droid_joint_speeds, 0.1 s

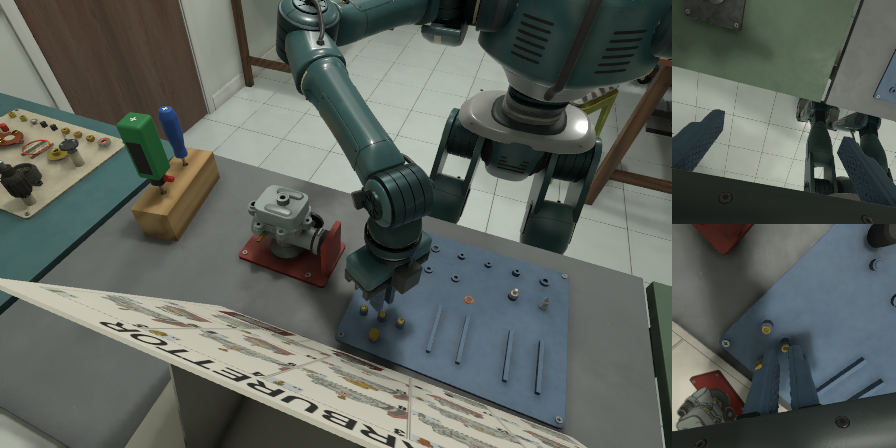R joints 92 31 -105 80 -86 77 -11, 534 -169 55, 0 0 -100, -86 51 0, 11. L joints 140 78 -108 115 -67 113 -140, 331 366 307, 0 0 -100, 0 -100 0, 110. Torso joints 361. Base. Camera 861 -113 563, -63 -25 -73, -37 93 0

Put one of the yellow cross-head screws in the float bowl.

[-0.01, -0.01, 0.00, -0.01, 0.00, 0.00, -0.01, 0.90, 0.00, 0.00, 0.00, 0.00, 0.00, 0.00, 0.00, 0.00, 0.000, 0.000, 0.000, 0.00]
